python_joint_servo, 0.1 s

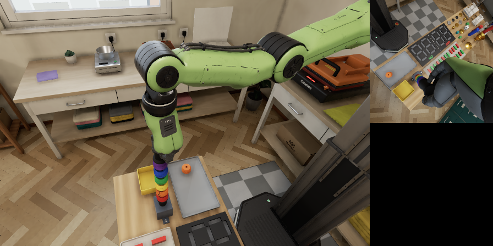R joints 73 -4 30 -102 -98, 682 -161 422, 14 -57 -81, -15 80 -59, 35, tips 16 20 125, 23 69 124, 5 71 124, -10 43 55. Torso joints 927. Base. Camera 772 172 815, -31 -65 -69, -92 38 5
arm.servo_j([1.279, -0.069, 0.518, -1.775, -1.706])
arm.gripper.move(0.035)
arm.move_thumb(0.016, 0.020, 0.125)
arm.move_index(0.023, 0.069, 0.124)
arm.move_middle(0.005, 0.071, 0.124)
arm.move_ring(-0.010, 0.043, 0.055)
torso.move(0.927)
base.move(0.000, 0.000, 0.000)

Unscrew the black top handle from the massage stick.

arm.servo_j([1.251, -0.069, 0.578, -1.870, -2.185])
arm.gripper.move(0.020)
arm.move_thumb(0.015, 0.035, 0.121)
arm.move_index(0.023, 0.067, 0.124)
arm.move_middle(0.006, 0.067, 0.124)
arm.move_ring(-0.010, 0.042, 0.056)
